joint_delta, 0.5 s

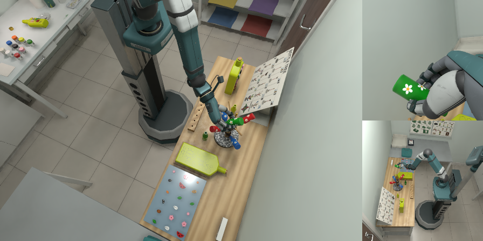R joints 32 41 120 -47 67, 601 -295 401, 83 13 -54, 19 -98 4, 28, tips 16 24 124, 21 67 126, 4 67 125. Torso joints 858. Base. Camera 578 -659 1163, -21 34 -91, 91 42 -6

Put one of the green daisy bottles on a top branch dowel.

R486619310634881485t500511498i500494499m500496499 B500500500
